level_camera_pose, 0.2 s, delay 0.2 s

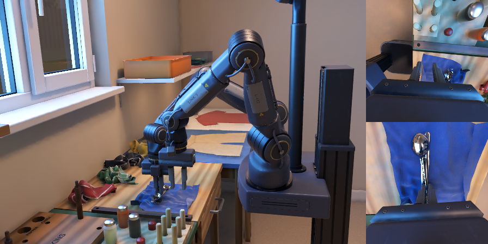R -110 556 1256, 0 100 0, 98 -1 -18, 5. L -33 471 1107, 0 100 0, -97 0 24, 28. Base. Camera 1353, -1 23 97, 100 4 0
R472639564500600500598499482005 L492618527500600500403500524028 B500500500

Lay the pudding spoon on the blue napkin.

R472640564500600500598499482003
